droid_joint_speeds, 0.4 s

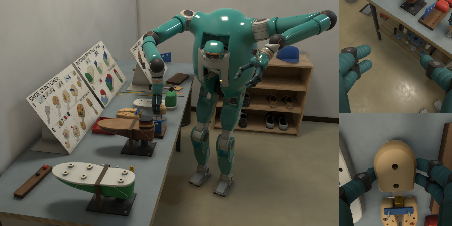R joints 82 30 -72 61 83 -83 24, 562 -95 65, 0 1 -100, 92 38 0, 48, tips 0 -33 145, 12 33 146, -12 32 146. L joints 94 107 -92 127 -92 27 -73, 472 307 274, 67 -37 -64, -49 -87 -1, 69, tips 0 44 145, 12 -42 147, -12 -42 147. Torso joints 487. Base. Camera 1766 738 834, -74 -47 -48, -53 85 0

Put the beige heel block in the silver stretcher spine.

[-0.01, -0.02, 0.00, -0.04, -0.01, 0.01, -0.02, 0.73, 0.000, 0.000, 0.000, 0.000, 0.000, 0.000, 0.000, 0.000, 0.000, 0.00, 0.00, 0.00, 0.00, 0.00, 0.00, 0.00, 0.45, 0.000, 0.000, 0.000, 0.000, 0.000, 0.000, 0.000, 0.000, 0.000, 0.000, 0.000, 0.000, 0.000]
